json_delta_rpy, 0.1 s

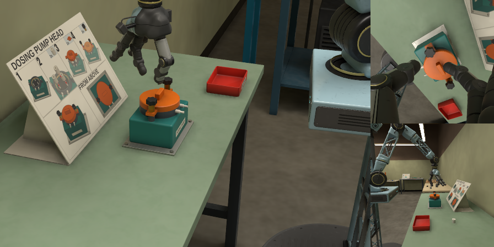R 589 183 223, 0 0 -100, 79 -61 0, 43, tips 0 -34 176, 30 119 162, 0 31 178, -30 119 162. Camera 248 1566 856, 15 -86 -48, -98 -19 3

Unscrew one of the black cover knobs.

{"arm": {"position": {"x": 0.1, "y": 1.0, "z": -1.4}}}
